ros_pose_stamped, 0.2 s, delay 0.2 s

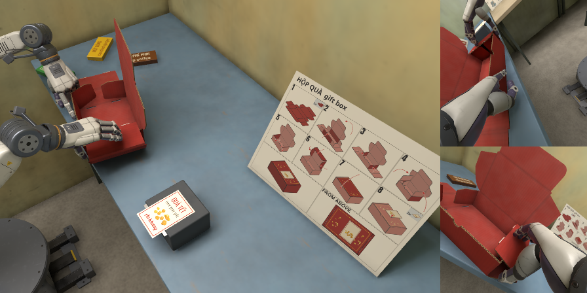R 566 -174 880, 25 14 -96, 95 17 27, 90, tips 15 -6 124, 21 99 125, 4 100 125, -12 100 121, -28 100 105. L 519 117 817, -1 8 -100, -20 98 8, 0, tips 38 -83 86, 29 -144 96, 6 -40 64, -9 -38 59, -22 -38 55. Camera 572 -894 1604, 30 58 -76, 89 -46 -1
right_pose: {position: {x: 0.5659, y: -0.1739, z: 0.8795}, orientation: {x: 0.628, y: 0.764, z: 0.134, w: 0.056}}
right_gripper: {position: 0.0901}
right_thumb: {thumb_x: 0.0153, thumb_y: -0.0056, thumb_z: 0.1241}
right_index: {index_x: 0.0209, index_y: 0.0989, index_z: 0.1254}
right_middle: {middle_x: 0.0037, middle_y: 0.1003, middle_z: 0.1251}
right_ring: {ring_x: -0.0122, ring_y: 0.0998, ring_z: 0.1212}
right_little: {little_x: -0.0278, little_y: 0.0995, little_z: 0.1048}
left_pose: {position: {x: 0.5188, y: 0.1167, z: 0.8170}, orientation: {x: -0.103, y: 0.994, z: 0.041, w: 0.000}}
left_gripper: {position: 0.0000}
left_thumb: {thumb_x: 0.0380, thumb_y: -0.0833, thumb_z: 0.0863}
left_index: {index_x: 0.0289, index_y: -0.1444, index_z: 0.0960}
left_middle: {middle_x: 0.0055, middle_y: -0.0402, middle_z: 0.0637}
left_ring: {ring_x: -0.0093, ring_y: -0.0379, ring_z: 0.0586}
left_little: {little_x: -0.0221, little_y: -0.0380, little_z: 0.0548}

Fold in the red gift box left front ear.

right_pose: {position: {x: 0.5647, y: -0.1744, z: 0.8689}, orientation: {x: 0.630, y: 0.766, z: 0.121, w: 0.042}}
right_gripper: {position: 0.0752}
right_thumb: {thumb_x: 0.0153, thumb_y: -0.0050, thumb_z: 0.1249}
right_index: {index_x: 0.0210, index_y: 0.0964, index_z: 0.1261}
right_middle: {middle_x: 0.0038, middle_y: 0.0913, middle_z: 0.1269}
right_ring: {ring_x: -0.0122, ring_y: 0.0999, ring_z: 0.1212}
right_little: {little_x: -0.0277, little_y: 0.0997, little_z: 0.1047}
left_pose: {position: {x: 0.5160, y: 0.1123, z: 0.8166}, orientation: {x: -0.098, y: 0.994, z: 0.040, w: -0.005}}
left_thumb: {thumb_x: 0.0387, thumb_y: -0.0833, thumb_z: 0.0859}
left_index: {index_x: 0.0269, index_y: -0.1464, index_z: 0.0930}
left_middle: {middle_x: 0.0056, middle_y: -0.0404, middle_z: 0.0644}
left_ring: {ring_x: -0.0115, ring_y: -0.0378, ring_z: 0.0585}
left_little: {little_x: -0.0211, little_y: -0.0380, little_z: 0.0548}
